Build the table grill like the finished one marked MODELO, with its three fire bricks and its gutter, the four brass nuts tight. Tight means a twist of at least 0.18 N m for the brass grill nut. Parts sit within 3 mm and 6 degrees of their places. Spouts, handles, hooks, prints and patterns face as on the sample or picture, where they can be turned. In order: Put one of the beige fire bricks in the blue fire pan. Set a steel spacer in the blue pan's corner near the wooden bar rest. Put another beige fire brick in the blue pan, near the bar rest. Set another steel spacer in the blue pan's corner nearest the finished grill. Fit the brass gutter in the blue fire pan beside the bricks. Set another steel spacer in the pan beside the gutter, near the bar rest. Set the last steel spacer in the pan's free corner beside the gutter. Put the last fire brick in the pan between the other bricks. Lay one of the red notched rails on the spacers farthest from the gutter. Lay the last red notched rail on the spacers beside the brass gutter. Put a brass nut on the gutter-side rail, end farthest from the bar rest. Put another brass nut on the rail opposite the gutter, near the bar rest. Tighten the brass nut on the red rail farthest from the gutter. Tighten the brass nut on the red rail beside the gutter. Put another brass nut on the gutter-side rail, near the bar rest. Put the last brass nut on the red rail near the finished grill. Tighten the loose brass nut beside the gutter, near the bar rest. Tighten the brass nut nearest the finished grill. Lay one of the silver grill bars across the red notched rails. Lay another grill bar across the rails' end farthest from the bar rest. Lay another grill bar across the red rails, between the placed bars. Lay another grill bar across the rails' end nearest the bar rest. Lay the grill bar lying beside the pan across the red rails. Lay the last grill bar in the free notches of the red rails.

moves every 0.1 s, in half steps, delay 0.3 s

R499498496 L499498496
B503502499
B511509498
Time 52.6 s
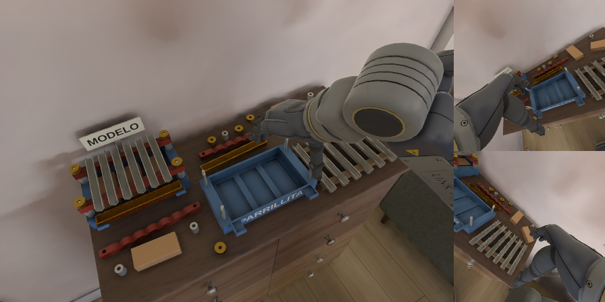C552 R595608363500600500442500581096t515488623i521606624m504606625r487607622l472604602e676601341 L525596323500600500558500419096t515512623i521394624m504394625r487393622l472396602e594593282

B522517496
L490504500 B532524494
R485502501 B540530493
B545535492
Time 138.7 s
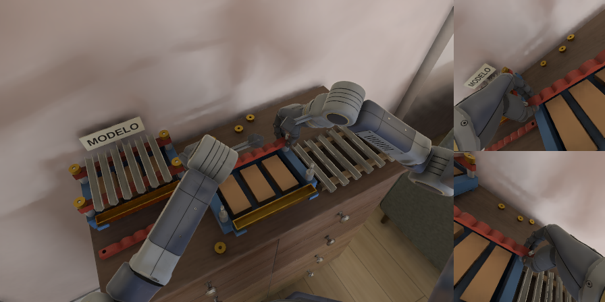C552 R533646372491600498455498589015t515532624i524562625m506562625r490543556l478542551e614638338 L481646347499600502544502410015t515468624i524438625m506438625r490457555l478458551e452618258

Rm500503500r500499504l500499503 L500496498i500496500m500496500l500501503
Rr500498507l501498506 L499490496r500502507l501502506e494492499
Rr500499504 L493464492502500498500r500500504e486482499
R500498498r500501504l500500503 L481442486503500495500r500500503l501500502e482478490
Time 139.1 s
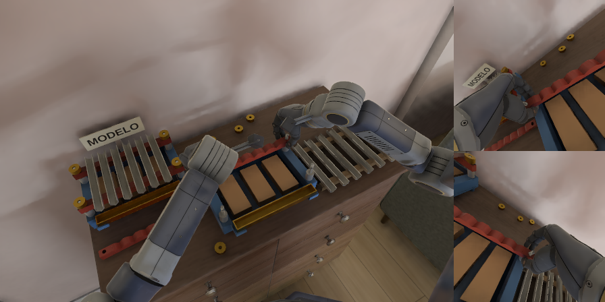C552 R533646372491600498455498589024t515528625i524566625m506566625r490543556l478541551e614638337 L481646347499600502544502410024t515473624i524434626m506434625r490457556l478459551e452618258

R500496498r500500502l500500502 L452456465504498493500r500500502l500500502e484492451
R499490496r500500502l500500502 L424484447504498491500r500500502e493508410
R488468487502500500500l501499502 L411502438504500489500r500500502l501501503e504518395
R474448480504500501500r500499501 L409506437504500489500r500500502l501500501e514518399
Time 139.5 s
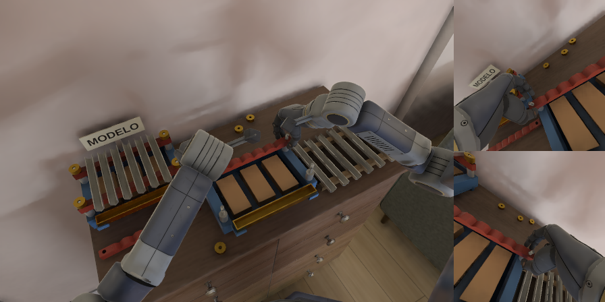C552 R533646372491600498455498589027t515526624i524567625m506568625r490541562l479539557e614638337 L480641346500600503544503410028t515475624i524432625m506432625r490459562l478461557e450615257

R446458464506500501500r500499501 L411508438504498491500l501500501e519514410
R423478451508500502500 L411510440504498491500r500501501e523510421
R412492444510498502500 L411510440504498489500e525508432
R412496442510498502500r500500501 L411510438504498489500e522504443
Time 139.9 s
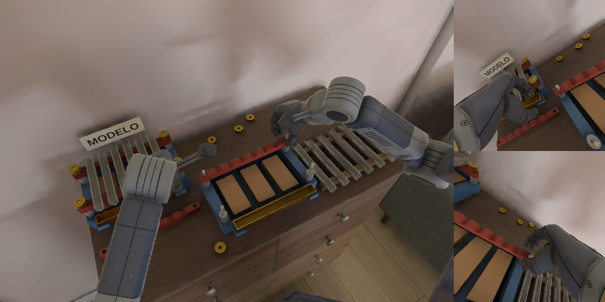C552 R530640370491600499455497589027t515526624i524567625m506568625r490541565l479539559e610635343 L461638333509599507545502411028t515475624i524432625m506432625r490459565l479461559e450618236

R413496440508500502500 L413510438504498491500e518502455
R413494440508500502500 L413512440504498491500e513500466
R414494443509498504500 L417524441504500491500e513502476
R414496443509498504500 L424540447504500491500e514506485
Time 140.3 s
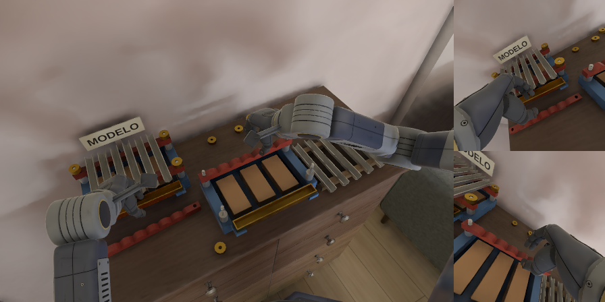C552 R511637359490599506455490589027t515526624i524567625m506568625r490540566l479539559e593630349 L441640320517598510547501412028t515475624i524432625m506432625r490460566l479461559e455620220

R412496442507500504500 L445562461504498491500e517518496
R412494442507500504500 L467578474504498493500e522526505
R414496443509498504500 L486572489503498495500e521526509
R416496445509498504500 L498552498503500497500e515518507
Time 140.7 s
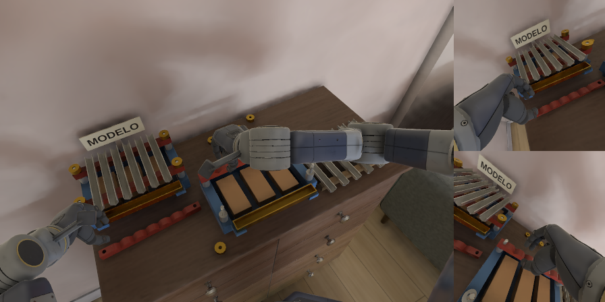C552 R490636347489599512454484588027t515526624i524567625m506568625r490540566l479539559e572624348 L422646308525596514548500412028t515475624i524432625m506432625r490460566l479461559e459621214

R416500445509498504500 L504526501
R418510443509498504500 L504506499
R429538450507498504500
R443564461507500504500
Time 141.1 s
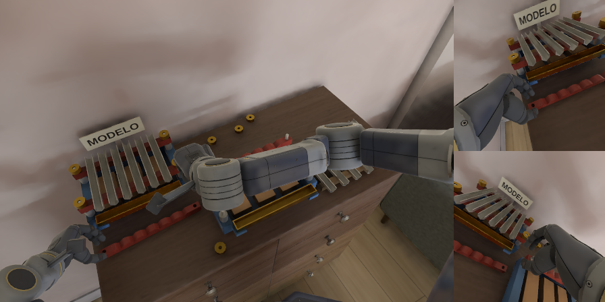C552 R470635335487597519454477586027t515526624i524567625m506568625r490540566l479539559e553616340 L417661305530594517549500413028t515475624i524432625m506432625r490460566l479461559e463626215

R468586479509500504500e484508460
R490594492509498504500
R502580498505498503500
R504554499
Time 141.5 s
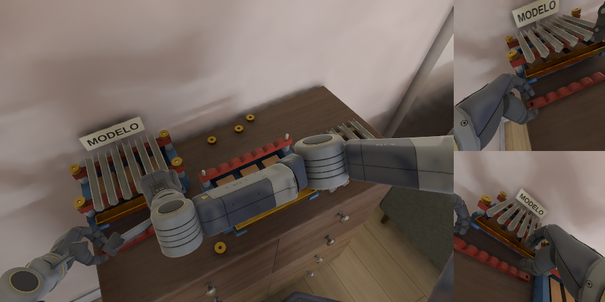C552 R453643324485596525455471584027t515526624i524567625m506568625r490540566l479539559e542612327 L417662305530594517548500413028t515475624i524432625m506432625r490460566l479461559e463626215

R504526499502500500500
R504508499
hold
hold
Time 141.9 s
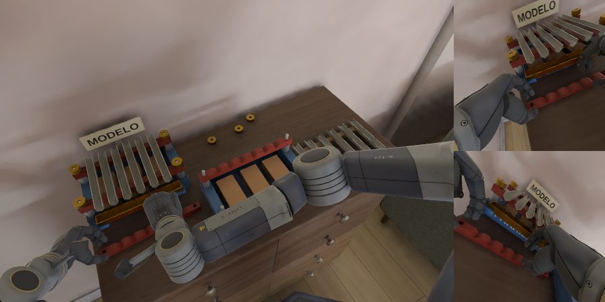C552 R451660323484594529454466582027t515526624i524567625m506568625r490540566l479539559e542617322 L417662305530594517548500413028t515475624i524432625m506432625r490460566l479461559e463626215

hold
hold
R504498501 L504496501
R506498501
hold
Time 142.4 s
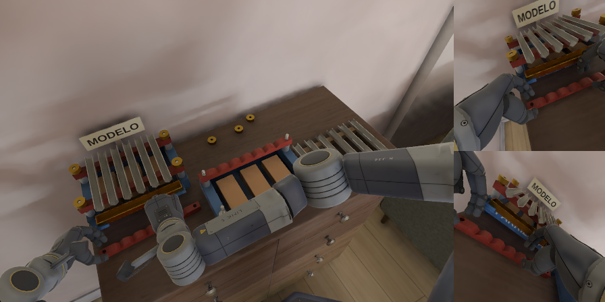C552 R451661323484594530454466582027t515526624i524567625m506568625r490540566l479539559e542617322 L417662305530594517548500413028t515475624i524432625m506432625r490460566l479461559e463626215

hold
hold
R519502506 L504504499
R534508512 L504508499
R537514516 L505512497
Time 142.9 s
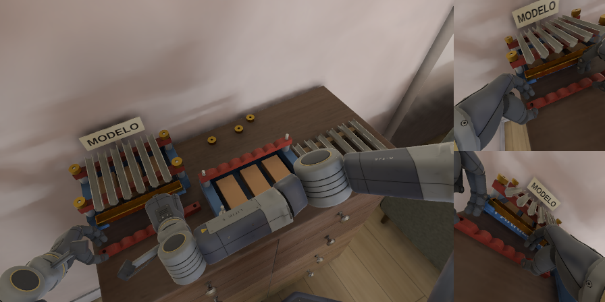C552 R451661324484594530454466582027t515526624i524567625m506568625r490540566l479539559e543617322 L417662305530594517548500413028t515475624i524432625m506432625r490460566l479461559e463626215

R532516515 L505514497
R521516509498500500500 L504516499
R512516503497500497500 L505516497
R507510497489500494500 L506510493
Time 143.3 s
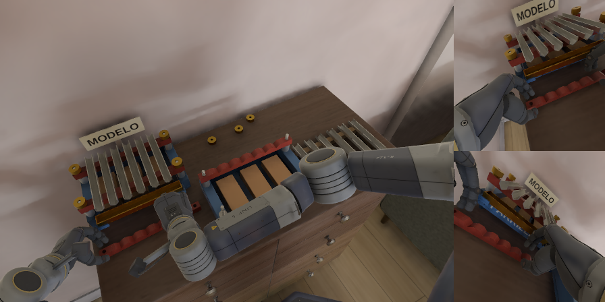C552 R456662325484594530454466582027t515526624i524567625m506568625r490540566l479539559e547621326 L417664305530594517548500412028t515475624i524432625m506432625r490460566l479461559e464627215

R506506493482500490500 L507502487
R506504491478500487500 L511496486
R508504491476500487500 L511496486
R508500490478500489500e494490507 L511498486
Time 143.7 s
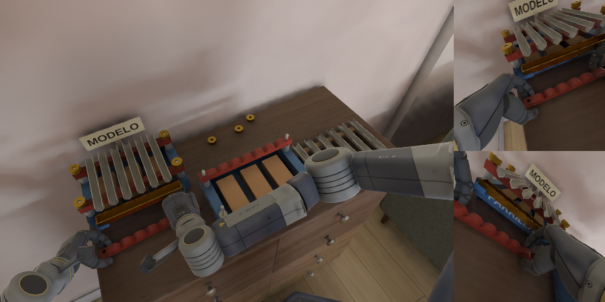C552 R460667327486596526454471584027t515526624i524568625m506568625r490540566l479539559e550623327 L418667304530594517548500413028t515475624i524432625m506432625r490460566l479461559e466629215

R508498490482500490500 L511498486
R508496493 L508498490
R505496497
R502498500500500500500 L502498502
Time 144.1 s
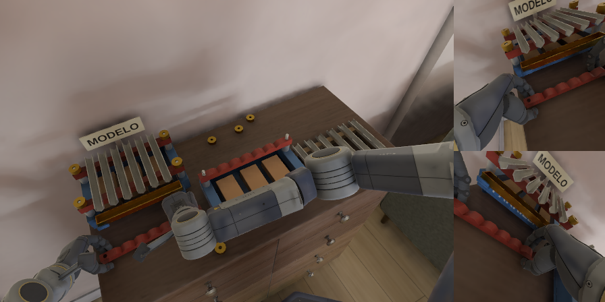C552 R461668324495599509452490587027t515526624i524568625m506568625r490540566l479539559e549622328 L419667301530594517549500413028t515475624i524432625m506432625r490460566l479461559e468630213

R499498504 L499496506
R499496506 L499496506
L502498502
hold
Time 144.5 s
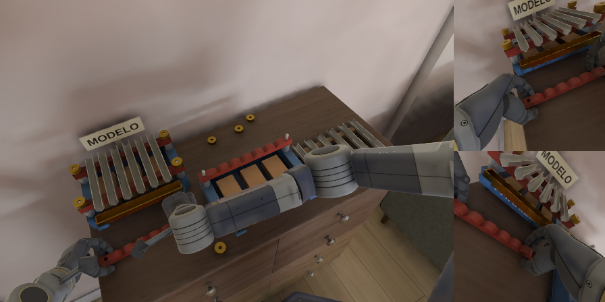C552 R461667323498600505451495587027t515526624i524568625m506568625r490540566l479539559e549621329 L420667300530594517548500413028t515475624i524432625m506432625r490460566l479461559e469630212

hold
hold
Re494486509
Re489472520
Re487466522
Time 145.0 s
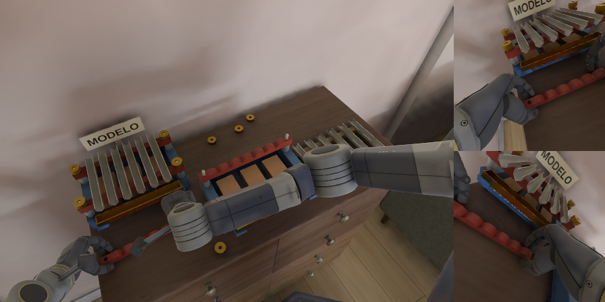C552 R461667324498600505451495587027t515526624i524568625m506568625r490540566l479539559e549621329 L420667301530594517548500413028t515475624i524432625m506432625r490460566l479461559e468630213

Re488464520
Re486464517
hold
Re495488505
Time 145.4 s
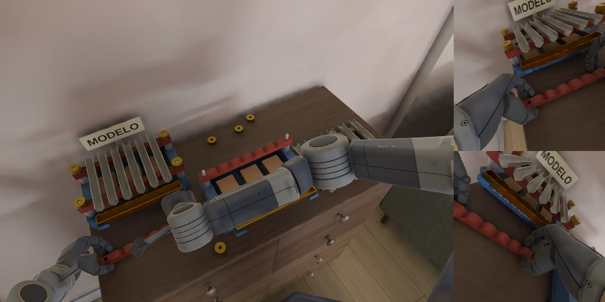C552 R461667324498600505451495587027t515526624i524568625m506568625r490540566l479539559e547616332 L420667301530594517548500413028t515475624i524432625m506432625r490460566l479461559e468630213

hold
hold
Rt500501500m500499500 Lt500499500i500501500m500501500
R504502499t500505500i500495500m500495500 L502500498t500495500i500505500m500505500
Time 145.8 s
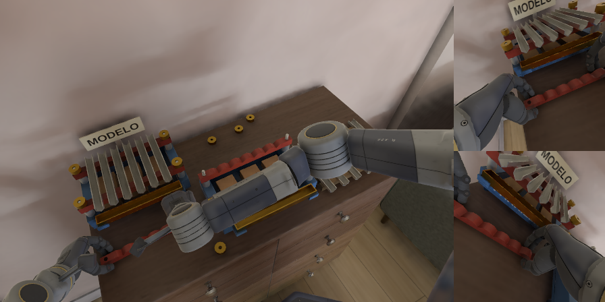C552 R461667324498600505452495587027t515526624i524568625m506568625r490540566l479539559e545611335 L420667301530594517548500413028t515475624i524432625m506432625r490460566l479461559e468630213

R504504499 L502504498
R502502500t500505500i500495500m500494500 Lt500495500i500506500m500505500
Rt500504500i500495500m500494500 Lt500496500i500506500m500506500
Rt500504500i500495500m500494500 Lt500496500i500506500
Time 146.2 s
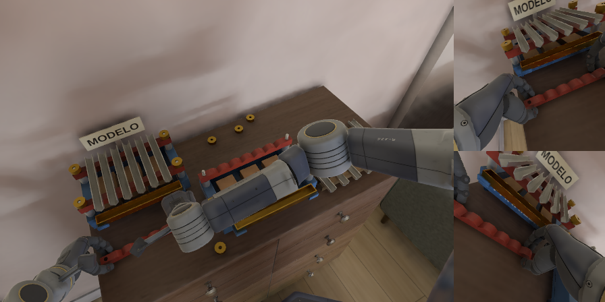C552 R461668324498600505451495587022t515528624i524566625m506565626r490540566l479539559e545611335 L419667301530594517548500413023t515472624i524434626m506434626r490460566l479461559e468630213

Rt500499500i500495500m500499500 Lt500501500i499501500m500506500
Rt500505498i499499499m500497498 Lt500495499i499503499m500502499
Rt501513496i499497498m499495497r500500497l500501498 Lt501488497i499505498m500504498r500500498l500500498
Rt502520493i498494497m499492496l501500497 Lt502481494i499508497m500505496r500500497
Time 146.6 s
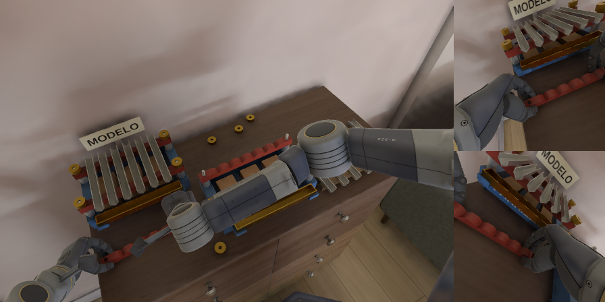C552 R461668324498600505452495587015t515530625i524561626m507560626r490540566l479539559e545611335 L419668301530594517548500413015t515470625i524440626m506439626r490460566l479461559e468630213

R504492499t502519494 L504494501t502481494i499509497m499507497l501500497
R504464499t502517495i499493498r500500497l501500498 L504464501i498510497m499508497r500500497e485484495
R504432501m500491496r500500497l500500498 L504430501m499509497r500500497l501499497e475472491
R508414502l500500498 L508414500e473468490
R520410502500502500500r500500497l500500498 L520410504r500500497l500500498e473470492
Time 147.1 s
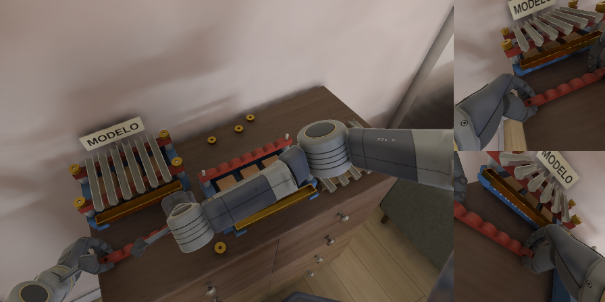C552 R461668324498600505451495587013t515532624i523561625m506560625r490540563l479539557e545611335 L420668301530594517548500413013t515468624i524440626m507440625r490460563l479461557e468630213

R545422510 L542422513500502500500t502482494r500499497l500500498e483480494
R568440517500502500500r500501497l500501498 L567442521e495492495
R583460522 L583460524
R589474523 L589472523m500508496r500499498l500499498
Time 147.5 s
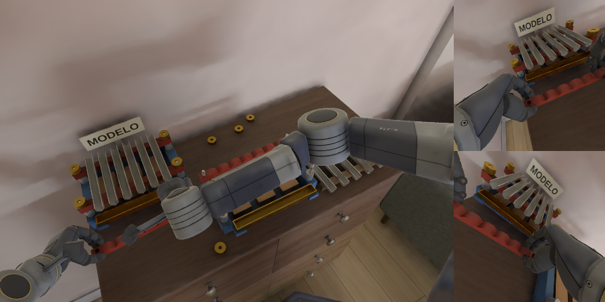C552 R463651324497600505452495587013t515532624i524560625m507560625r490540560l479539555e545605339 L421651301530594517549500413013t515468624i524440626m506440626r490460560l479460554e463624210

R591480522500502500500r499501498l500501498e556512543 L591478524500502498500
R591482522e561510542 L591482526
R591486522e564512536 L591484526500502500500r500499499l500499499
R591486522498502498500e565514532 L593484526500502500500
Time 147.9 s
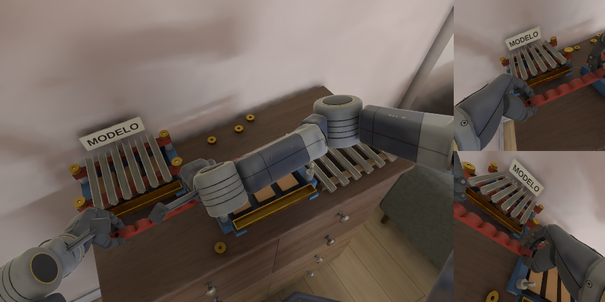C552 R479641329497600505452494588013t515532624i524561625m507560625r490541558l479540553e555606350 L438641306530594516548500412013t515468624i524440626m506440626r490459558l479460553e464624209

R593484522r500502499l500501500e567512529 L593484526
R593484522500502500500e571506530 L593484526500504500500
R591484522e574478538 L591482524
R589484523e578448548 L591484526
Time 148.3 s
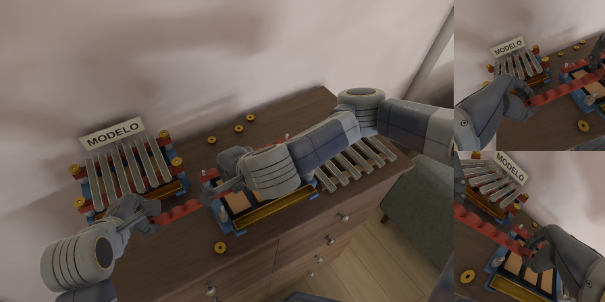C552 R497638333497600505453494588013t515532624i524560625m507560625r490542556l478541551e569609358 L455638311530594516547500412013t515468624i524440626m507440625r490458556l478459551e466627212

R589488523e582432544 L591488526
R586494521498502498500e584428537 L587492523500502498500
R565506514e567440523 L566502516
R540516507e545458512 L539514508
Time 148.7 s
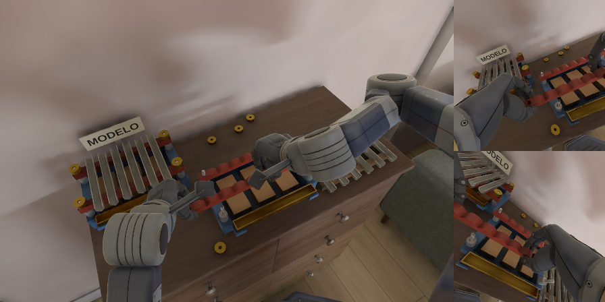C552 R519634339497600505454494589013t515532624i524560625m507560625r490543556l478542551e586604366 L477634317530594516546500411013t515468624i524440626m507440625r490458556l478458551e463628219

R518512500e522478505 L518512504
R504504499e504492499 L504506499
R498502498e500498500
hold
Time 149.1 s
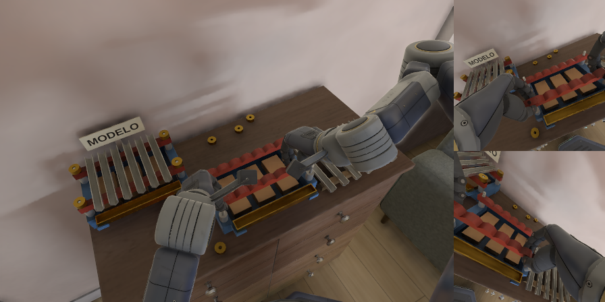C552 R534635342498600505455495589013t515532624i524560625m507560625r490543556l478542551e601592371 L491635321531594516545500411013t515468624i524440626m507440625r490458556l478458551e462630228

hold
hold
R500502498502500502500 L502500500
R500506498 L502504500502500502500
